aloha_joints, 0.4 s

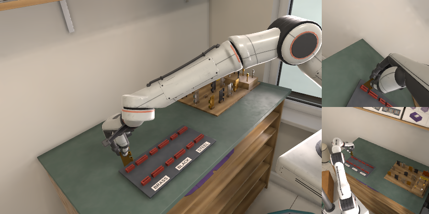R joints -64 41 72 -63 60 58, 498 626 120, 11 -8 -99, 97 24 9, 0, tips 21 58 176, 34 77 178, 9 77 178, -15 60 80, -31 59 72. Torso joints 526. Base. Camera -154 782 671, 76 -39 -51, -51 -85 -11
[-1.121, 0.720, 1.257, -1.096, 1.039, 1.014, 0.00, 0.021, 0.058, 0.176, 0.034, 0.077, 0.178, 0.009, 0.077, 0.178, -0.015, 0.060, 0.080, -0.031, 0.059, 0.072, 0.526, 0.000, 0.000, 0.000]

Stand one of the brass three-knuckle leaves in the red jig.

[-1.119, 0.730, 1.272, -1.117, 1.046, 1.027, 0.00, 0.023, 0.077, 0.169, 0.032, 0.067, 0.174, 0.008, 0.069, 0.173, -0.015, 0.060, 0.079, -0.031, 0.059, 0.072, 0.526, 0.000, 0.000, 0.000]
